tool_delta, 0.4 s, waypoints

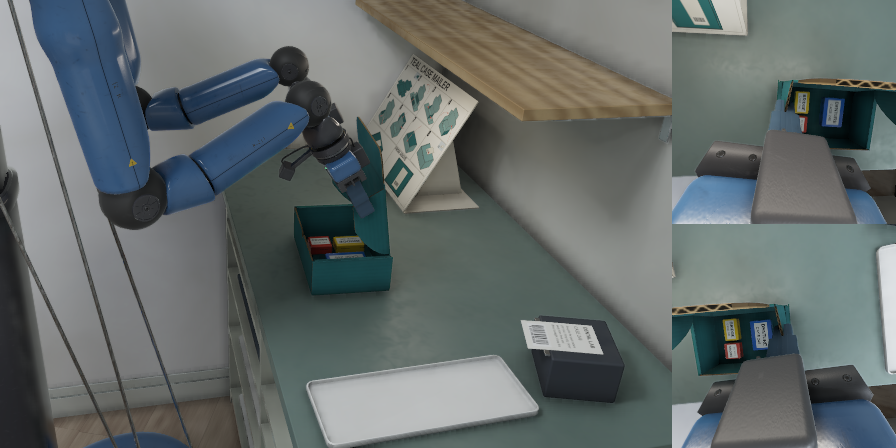R 77 560 1170, 47 88 12, 27 -2 -96, 2. L 35 560 1383, 48 88 6, 10 1 -100, 2. Base. Camera 735, 2 45 89, 100 -5 0

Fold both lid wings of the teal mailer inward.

R484489503492516523498 L484510504508516477498 B500500500
